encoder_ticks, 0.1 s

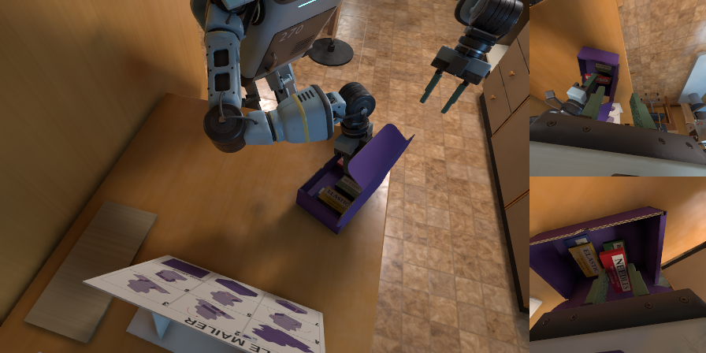R joints 88 39 -68 110 59 -93 55, 516 -170 863, 24 3 -97, -14 99 -1, 34. L joints 119 22 -82 81 102 -74 -25, 576 11 1031, 7 -46 -88, 99 12 1, 45. Torso joints 410. Base. Camera 752 -691 1544, -44 37 -82, 64 77 1
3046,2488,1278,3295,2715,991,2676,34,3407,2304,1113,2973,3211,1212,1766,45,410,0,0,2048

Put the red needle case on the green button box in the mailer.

3030,2490,1271,3289,2699,1008,2673,25,3407,2303,1113,2972,3211,1211,1766,45,410,0,0,2048
